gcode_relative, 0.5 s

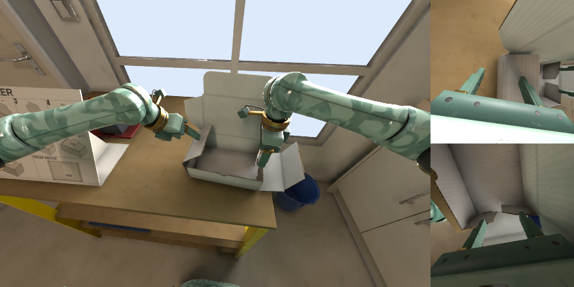R 514 -107 887, -1 1 -100, 99 -10 -1, 70. L 550 148 904, 41 -41 -81, -28 -91 31, 75. Base. Camera 198 10 1250, 69 8 -72, 11 -99 0

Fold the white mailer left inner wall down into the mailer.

T1 G91 G1 X0.0 Y0.0 Z0.0 A0.0 B0.0 C0.0 S72.1
T2 G91 G1 X-5.4 Y-42.8 Z-15.1 A-1.3 B-0.2 C-0.7 S60.7
